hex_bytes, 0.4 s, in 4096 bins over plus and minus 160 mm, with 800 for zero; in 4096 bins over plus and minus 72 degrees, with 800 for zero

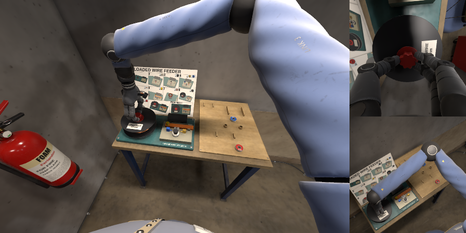R -211 502 516, 0 100 -1, -28 -1 -96, 32, tips 0 -30 176, 15 25 178, -15 23 178. Camera 613, 0 71 71, 100 0 0

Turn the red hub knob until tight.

7FB8057FF7FE7FECB8E3D8008008008007F47FA8007F27FA
